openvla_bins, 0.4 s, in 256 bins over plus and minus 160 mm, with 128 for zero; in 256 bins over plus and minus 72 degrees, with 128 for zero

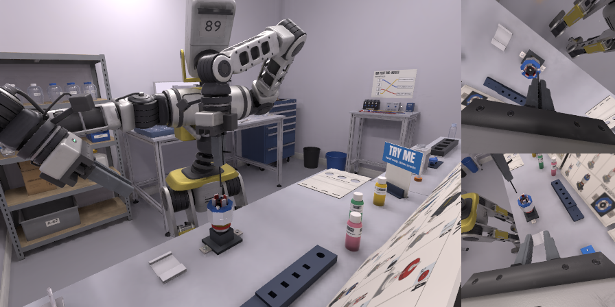R -191 59 439, 65 56 52, 48 23 -85, 22. L -27 17 594, 4 96 28, 48 -26 84, 3. Base. Camera 394, -4 -96 -28

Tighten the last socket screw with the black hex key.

128 128 128 128 128 128 52 129 139 132 128 122 126 0 128 128 128
